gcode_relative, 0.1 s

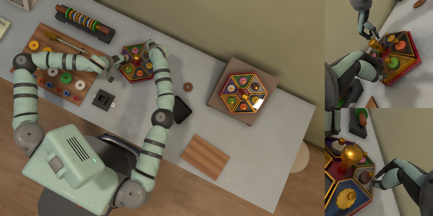R 718 28 65, 0 0 -100, 71 71 0, 4, tips 13 28 105, 13 51 106, 6 37 63. L 585 125 64, 0 0 -100, -95 31 0, 9, tips 13 -28 105, 18 -50 105, 3 -48 105. Base. Camera 302 -224 1279, 15 5 -99, 46 -89 2

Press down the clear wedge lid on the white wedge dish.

T1 G91 G1 X0.0 Y0.0 Z0.0 A0.0 B0.0 C0.0 S5.3
T1 M100 (thumb) 0.4 1.3 -0.3
T1 M100 (index) 0.4 -1.4 0.4
T2 G91 G1 X0.0 Y0.0 Z0.0 A0.0 B0.0 C0.0 S12.4
T2 M100 (thumb) 0.2 -2.4 0.1
